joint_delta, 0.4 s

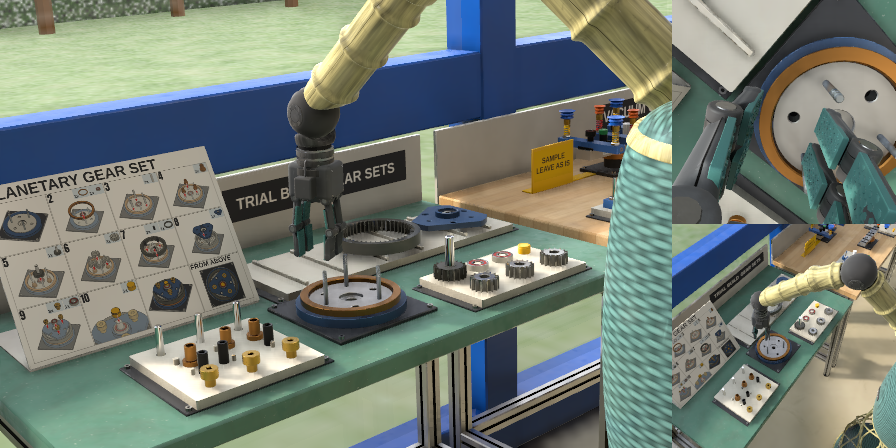R joints 142 -12 -6 96 19 -46 -111, 793 -160 112, 3 1 -100, -98 -19 -3, 44. Torso joints 560. Camera -224 1076 615, 59 -75 -28, -79 -61 -6

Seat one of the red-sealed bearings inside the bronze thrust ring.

R548510445568524495564512
